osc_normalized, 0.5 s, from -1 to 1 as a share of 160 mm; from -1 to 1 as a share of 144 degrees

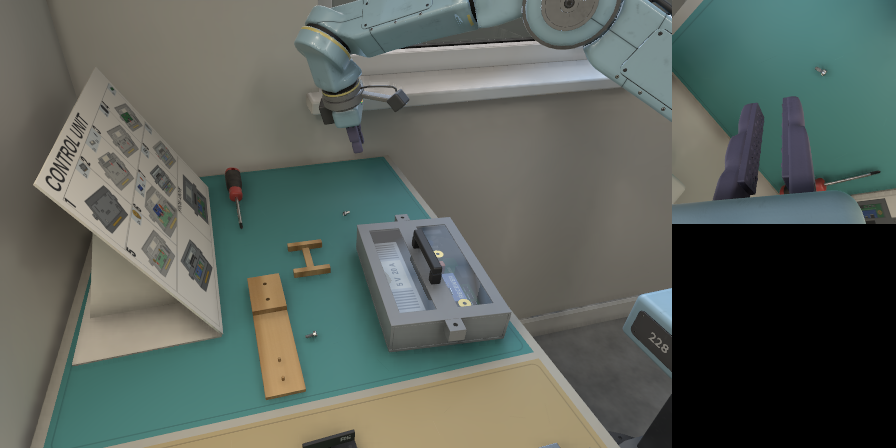R 505 -464 144, -30 -9 -95, 35 91 -20, 16. Base. Camera 738 264 495, -21 -80 -57, -97 25 1

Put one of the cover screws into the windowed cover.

[0.018, 0.031, 0.047, 0.008, 0.115, 0.165, 0.57, 0.000, 0.000, 0.000]
